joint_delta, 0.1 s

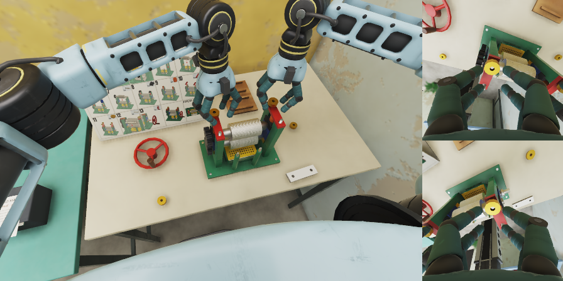R joints 87 64 -86 107 -82 96 -23, 424 -266 237, -16 7 -98, -38 -92 0, 32, tips 19 -24 131, 19 24 131, -19 24 131, -19 -24 131. L joints 86 -5 -84 68 -86 94 1, 424 -109 237, -16 -5 -99, 30 -95 0, 31, tips 19 24 131, 19 -24 131, -19 -24 131, -19 24 131. Torso joints 766. Base. Camera 119 -18 649, 48 -11 -87, -23 -97 0

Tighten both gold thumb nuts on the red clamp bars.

R499481501501461547155499t500500500i500499500m500500500r500501500 L497533501555477440907499t500499500i500500500m500500500r500500500 B500500500
